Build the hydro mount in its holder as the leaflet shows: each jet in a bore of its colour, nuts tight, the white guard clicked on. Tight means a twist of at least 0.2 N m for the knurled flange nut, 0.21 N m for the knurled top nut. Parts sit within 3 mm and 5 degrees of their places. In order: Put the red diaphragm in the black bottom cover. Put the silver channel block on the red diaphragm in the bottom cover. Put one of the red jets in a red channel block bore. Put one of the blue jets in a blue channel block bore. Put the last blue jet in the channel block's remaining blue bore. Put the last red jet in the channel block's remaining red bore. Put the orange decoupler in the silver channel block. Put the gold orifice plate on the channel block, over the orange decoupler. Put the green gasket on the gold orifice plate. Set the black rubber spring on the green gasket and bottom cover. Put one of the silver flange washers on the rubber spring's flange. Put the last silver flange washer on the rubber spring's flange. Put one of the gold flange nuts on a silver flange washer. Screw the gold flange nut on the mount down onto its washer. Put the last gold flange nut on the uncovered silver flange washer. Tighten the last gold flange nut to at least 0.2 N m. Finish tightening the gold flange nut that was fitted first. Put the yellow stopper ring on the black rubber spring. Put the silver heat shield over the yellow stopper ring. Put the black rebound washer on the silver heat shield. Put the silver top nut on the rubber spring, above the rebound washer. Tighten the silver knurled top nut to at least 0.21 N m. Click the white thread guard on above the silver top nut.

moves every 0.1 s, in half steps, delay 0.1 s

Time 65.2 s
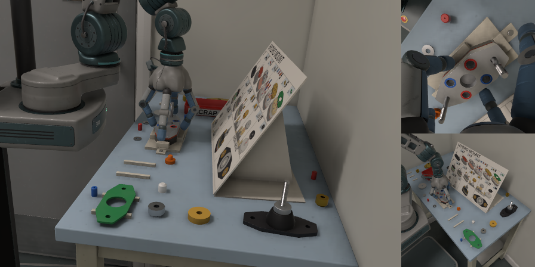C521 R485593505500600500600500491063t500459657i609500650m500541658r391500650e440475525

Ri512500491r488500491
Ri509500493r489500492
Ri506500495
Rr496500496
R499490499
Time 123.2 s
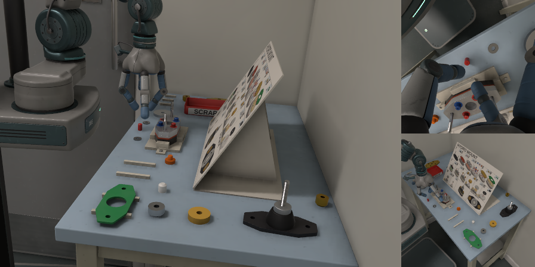C521 R464587517500600500598500519021t500480657i624500638m500520657r376500638e412475532

hold
hold
hold
hold
R500512500
R500526500
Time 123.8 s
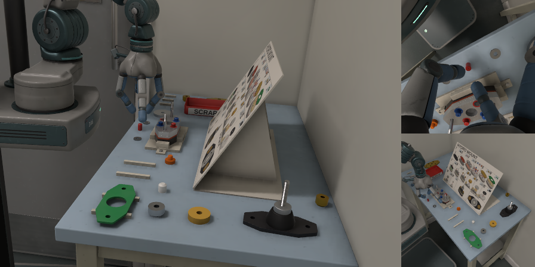C521 R464589517500600500598500519021t500480657i624500638m500520657r376500638e413475532

R503538500e524508482
R503542500e526512480
R497536500e523512486
R500526500
hold
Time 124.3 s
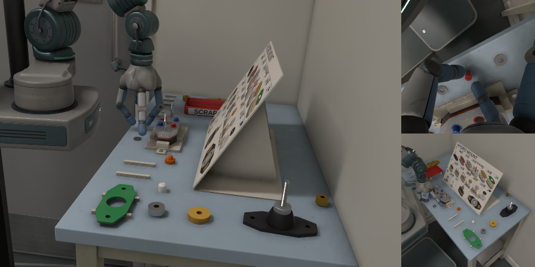C521 R464598517500600500598500519021t500480657i624500638m500520657r376500638e419478528

R499504499
hold
R500500500t500504500m500495500
hold
Rm500495500
